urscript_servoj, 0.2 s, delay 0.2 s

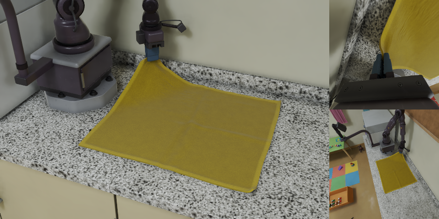R joints -43 25 -7 142 14 13 -21, 199 147 107, 0 0 -100, 69 -72 0, 4. Camera 736 -1014 750, -33 76 -56, 92 39 -1
servoj([-0.7585, 0.4411, -0.1300, 2.4749, 0.2482, 0.2339, -0.3676])
rq_move(244)

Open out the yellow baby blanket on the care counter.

servoj([-0.7558, 0.2528, -0.3445, 2.4794, 0.1967, 0.4275, -0.2252])
rq_move(255)
